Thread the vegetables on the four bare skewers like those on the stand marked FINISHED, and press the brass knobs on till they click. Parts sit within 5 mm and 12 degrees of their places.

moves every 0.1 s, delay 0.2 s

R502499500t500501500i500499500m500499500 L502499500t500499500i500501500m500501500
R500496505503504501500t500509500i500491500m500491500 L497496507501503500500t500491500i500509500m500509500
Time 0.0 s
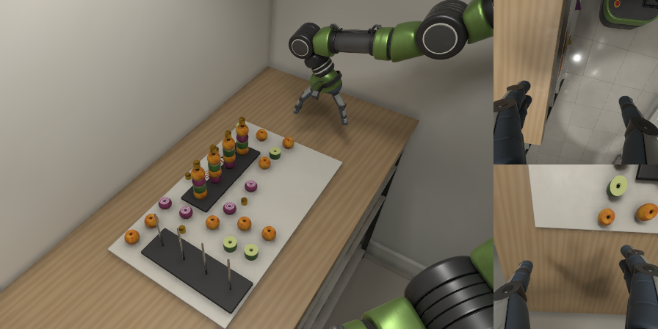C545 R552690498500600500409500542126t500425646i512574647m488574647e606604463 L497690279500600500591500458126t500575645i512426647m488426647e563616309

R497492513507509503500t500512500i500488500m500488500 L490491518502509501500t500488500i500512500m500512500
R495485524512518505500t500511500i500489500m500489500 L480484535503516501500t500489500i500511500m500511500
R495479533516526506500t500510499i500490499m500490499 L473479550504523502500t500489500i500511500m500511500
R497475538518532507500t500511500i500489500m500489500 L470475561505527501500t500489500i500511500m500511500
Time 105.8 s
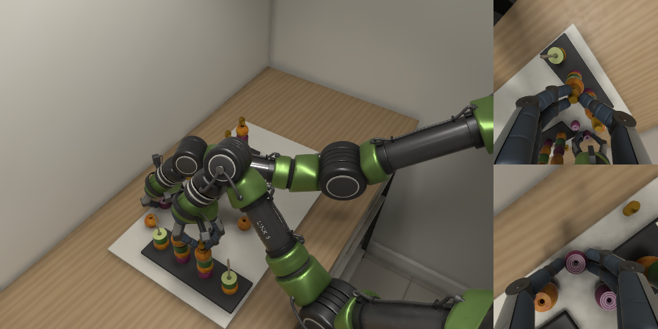C545 R440714432486594531591500542030t500476645i512523647m488523647e550660409 L472682378500600500403500475011t500514645i512485646m488486647e538680337

Rt500502499i500499499m500497499 L503514500t500519500i500482500m500482500
R501499499t500507498i500498499m500495499 L504525500i500486500
R501494499t500509498i500498499m500494499 L504537500i500491500
R502487499t500507498m500495499 L502543500
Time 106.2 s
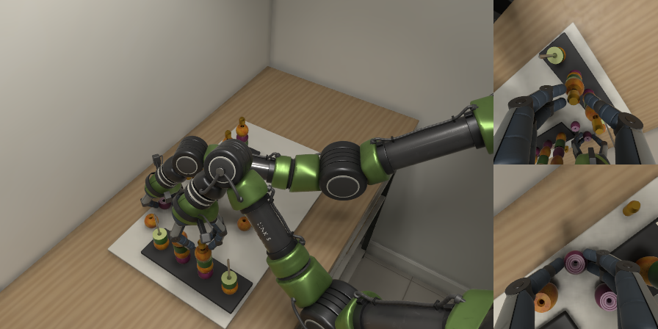C545 R440714432486594531591500542029t500475645i512519647m488523646e550660409 L472684378500600500403500475032t500525646i512475647m488476647e539681336

R503472499i500496499m500494499 L501541499
R507460499t500506499m500493499 L501533499
R512448497500498500500 L502524499
R518443496500497500500m500493498 L502518500
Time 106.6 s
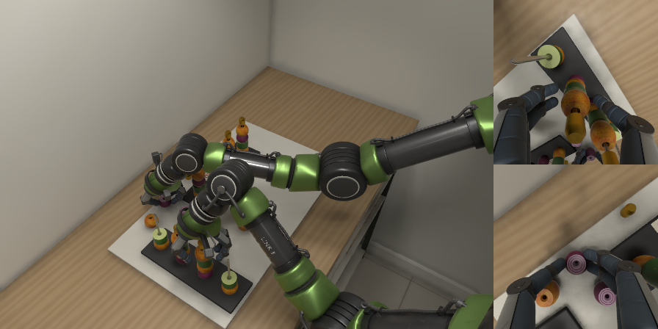C545 R440711432486594531591500542027t500478645i512520646m488523647e551660409 L473698379500600500403500475051t500535645i512466646m488466647e544685332

R524441494500496500500t500507498i500495499m500492498 L502515500
R528442493500496499500t500508497i500495498 L502514500
R535447492500495499500t500509497 L503516500
R540454491500494499500 L503517500
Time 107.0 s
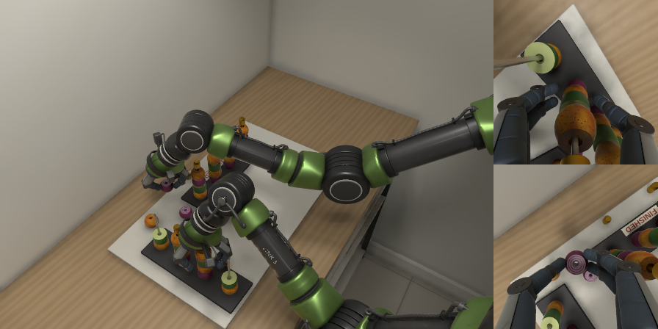C545 R445692431484594530589501545026t500477645i512519646m488522647e553663409 L473704379500600500403500475051t500535645i512466646m488466647e546687330

R548466489500493499500t500508498m500491498
R552476488500492499500 L503517499
R545490490500493499500
R533500492500494499500
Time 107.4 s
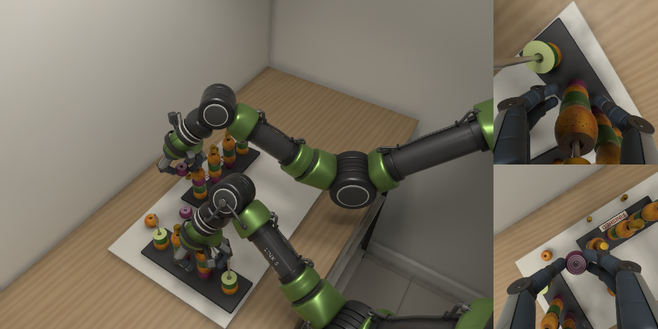C545 R459675428482594529586501551026t500478645i512519646m488522647e557668409 L473705379499600501403500475051t500535645i512466646m488466647e546687329

R518504496
hold
hold
hold
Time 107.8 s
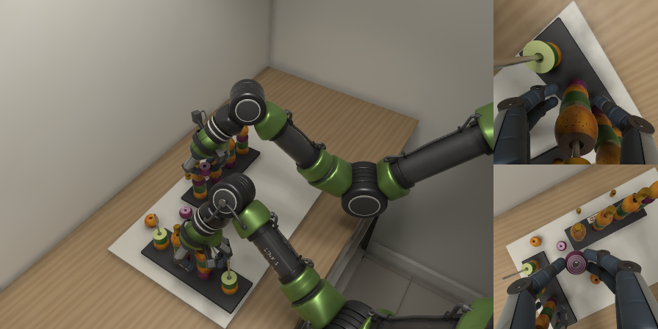C545 R472673425480594528582500557026t500478645i512519646m488522647e564675408 L473705379499600501403500475051t500535645i512466646m488466647e546687329

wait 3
R498501500
hold
R498501500
hold
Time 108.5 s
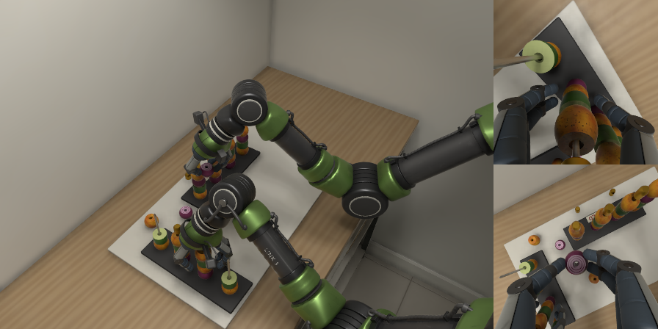C545 R472673425480594528582500557026t500478645i512519646m488522647e564675408 L473705379499600501403500475051t500535645i512466646m488466647e546687329

Ri500496499m500491497
hold
hold
L503505499
L503491499
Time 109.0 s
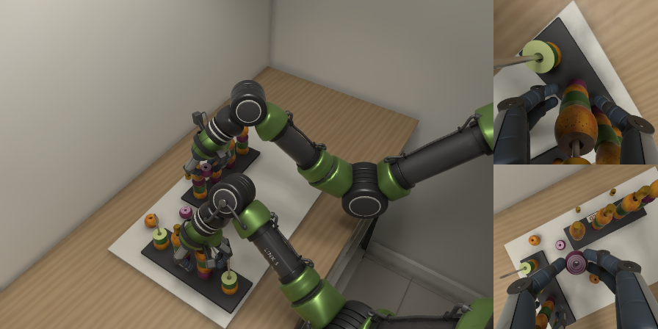C545 R472674425480594528582500557026t500478645i512519646m488522647e564675408 L473705379499600501403500475051t500535645i512466646m488466647e546687329

L502473499
L502455499
L502441498
R503498497 L500437497500500501500
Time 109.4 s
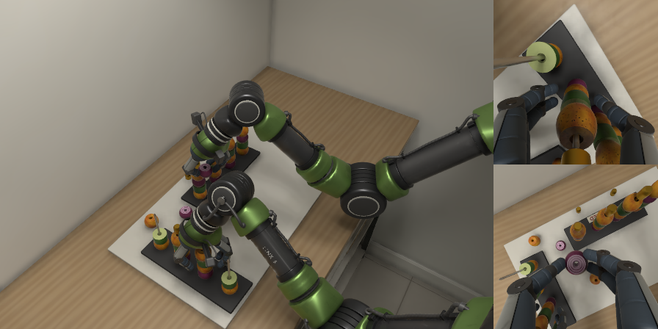C545 R471674425481594528582500557026t500478645i512519646m488522647e564675408 L473704379501600500403501475051t500535645i512466646m488466647e545686330

R504499488 L494439492500501501500
R506500476 L487444485500502500500t500497500i500503500m500503499
R510499461 L477456474500504500500
R513498450 L469469464500506500500m500502500
